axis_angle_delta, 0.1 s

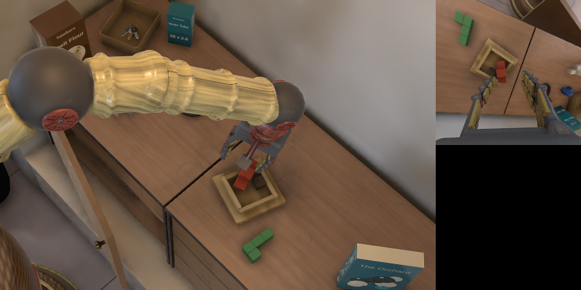R 692 28 122, -7 20 -98, -65 73 20, 65. Base. Camera 355 -519 1305, 22 44 -87, 93 -38 4

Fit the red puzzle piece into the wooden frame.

position: 1.6 -2.0 -1.0; rotation: 0.75 0.09 0.66 6.1
